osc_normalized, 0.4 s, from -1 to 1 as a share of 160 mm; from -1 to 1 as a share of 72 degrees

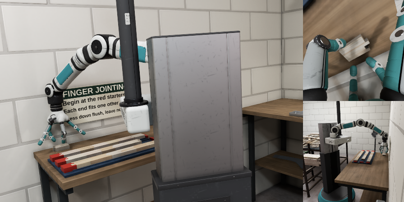R 550 514 55, 0 0 -100, 89 45 0, 60, tips 0 -38 147, 111 -36 131, 22 31 147, -23 31 147, -112 -36 130. Base. Camera -933 277 439, 97 -16 -15, -17 -98 -7

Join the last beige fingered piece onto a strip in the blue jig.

[0.014, 0.010, -0.057, 0.000, 0.000, 0.000, 0.24, 0.000, 0.000, 0.000, 0.000, 0.000, 0.000, 0.000, 0.000, 0.000, 0.000, 0.000, 0.000, 0.000, 0.000, 0.000, 0.000, 0.000, 0.000]
